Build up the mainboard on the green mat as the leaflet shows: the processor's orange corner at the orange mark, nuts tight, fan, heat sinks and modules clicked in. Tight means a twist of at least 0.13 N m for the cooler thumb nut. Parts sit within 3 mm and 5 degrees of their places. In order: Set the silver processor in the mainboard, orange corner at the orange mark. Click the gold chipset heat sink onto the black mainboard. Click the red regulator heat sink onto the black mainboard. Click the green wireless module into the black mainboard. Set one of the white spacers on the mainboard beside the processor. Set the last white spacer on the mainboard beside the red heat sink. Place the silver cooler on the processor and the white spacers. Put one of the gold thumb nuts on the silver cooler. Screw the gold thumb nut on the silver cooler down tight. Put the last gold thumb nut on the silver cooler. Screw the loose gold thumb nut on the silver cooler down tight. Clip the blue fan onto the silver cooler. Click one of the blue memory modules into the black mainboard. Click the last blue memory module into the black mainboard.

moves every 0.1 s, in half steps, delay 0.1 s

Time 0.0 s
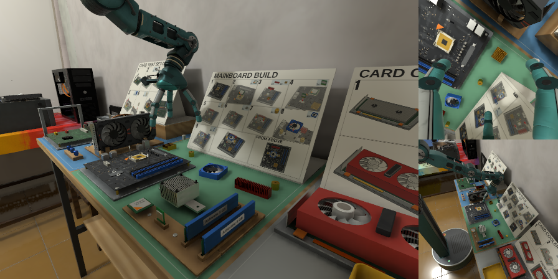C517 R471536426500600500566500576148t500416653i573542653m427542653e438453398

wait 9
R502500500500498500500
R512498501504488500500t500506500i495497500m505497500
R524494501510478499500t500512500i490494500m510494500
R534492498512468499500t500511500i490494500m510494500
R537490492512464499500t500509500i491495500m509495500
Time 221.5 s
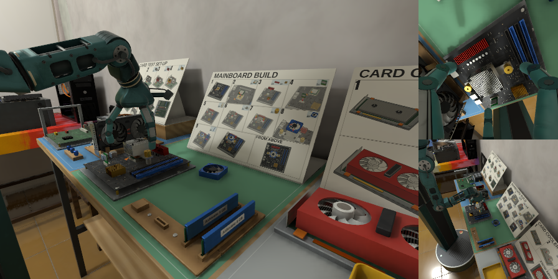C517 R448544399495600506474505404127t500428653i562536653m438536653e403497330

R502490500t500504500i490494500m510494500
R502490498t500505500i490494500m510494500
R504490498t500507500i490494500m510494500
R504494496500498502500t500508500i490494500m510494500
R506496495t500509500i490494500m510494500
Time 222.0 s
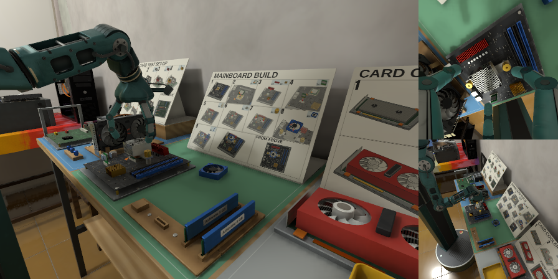C517 R449541399495600506474505404103t500436653i549528653m450529653e404497330

R505498493502496502500t500509500i490494500m510494500
R505500493502496504500t500509500i489494500m510494500
R505500493502496504500t500508500i489494500m511494500
R507500495502496504500t500511500i489494500m511494500
R507500495t500512500i489494500m511494500
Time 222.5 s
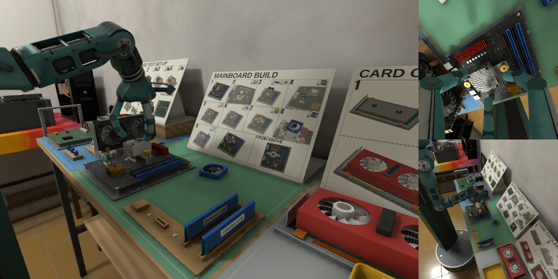C517 R450540398492599507476505403071t500449653i534520653m465520653e404497331

R505500493500496502500t500512500i489494500m511494500
R505500493502496502500t500513500i495497500m507496500
R506500495502496504500t500513499i495497499m505497499
R506500495502496504500t500513499m504498499
R506500495502496502500t500504498i492495497m508496497
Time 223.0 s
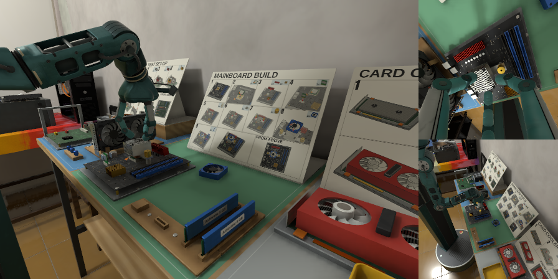C517 R451540396490599509479507402038t500467653i521512653m479512653e405497332

R507500493502496502500t500514493i478487488m523487488
R505500493502496504500t500503501i500500501m500500501
R506500495t500508498i493496496m507496496
R506500495500496504500t500516493i484491489m516491489
R505500493502496504500t500498502i507504503m493504503
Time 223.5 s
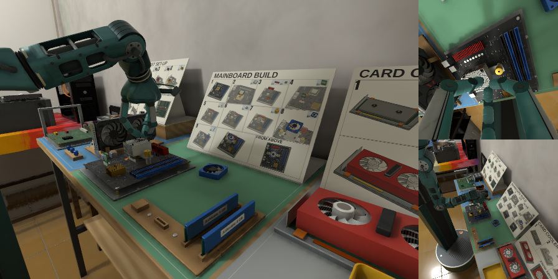C517 R453540395486598511483508402012t500481651i511506649m489506649e405497333

R507500493502496502500
R505502493502496502500
R506502495502496502500
R506502495502496504500
R506502495
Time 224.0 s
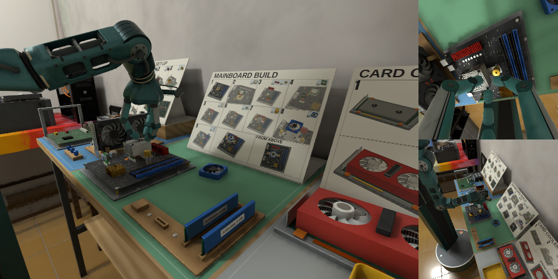C517 R454540393484598512486510401022t500480652i516509652m484509652e407497334

R507502495502498502500
R506504495502496504500
R505504493502496504500
R503504494502496504500
R504504496502496502500
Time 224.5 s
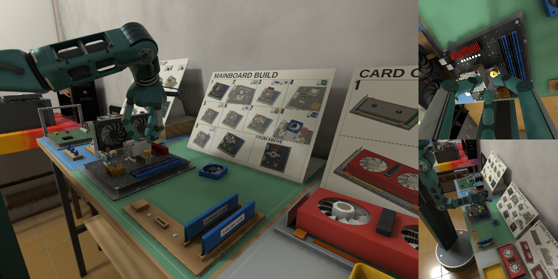C517 R456541392480597514489512401024t500479653i517510652m483510652e408497335

R506506497502496502500
R504508498
R504508496502498502500
R502510496
R502510498
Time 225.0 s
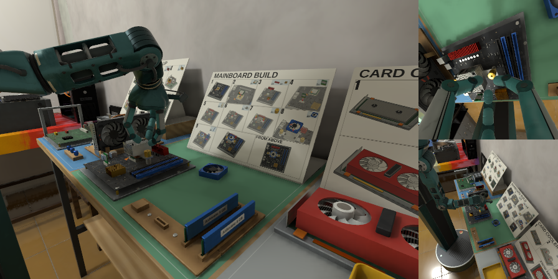C517 R457543391478596515492514401024t500479653i517510652m483510652e409497335

R500510500
R500510500
R502510500
R502508500
R500508500
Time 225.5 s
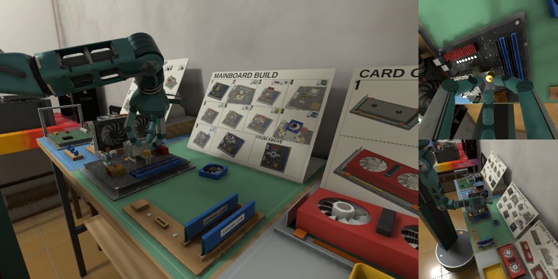C517 R457546391478596515492514401024t500479653i517510652m483510652e409497335

R500510500
R500510500
R500510500
R500510500
R500510500
